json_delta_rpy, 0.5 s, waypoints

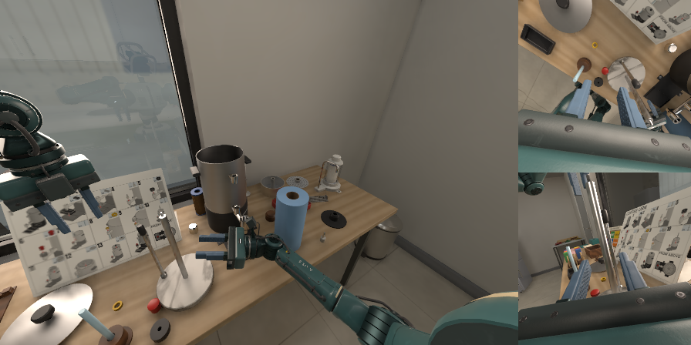R 466 55 161, 13 98 17, 99 -13 0, 44. L 457 266 331, 1 0 -100, 62 -78 1, 40. Base. Camera 117 -23 591, 84 -22 -50, -25 -97 0

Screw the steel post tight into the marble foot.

{"left": {"position": {"x": 10.9, "y": -139.4, "z": -9.3}, "rotation": {"roll": 0.0, "pitch": 0.0, "yaw": -0.1}}, "base": {"forward": 0.0, "left": 0.1, "turn_left": 0.0}}
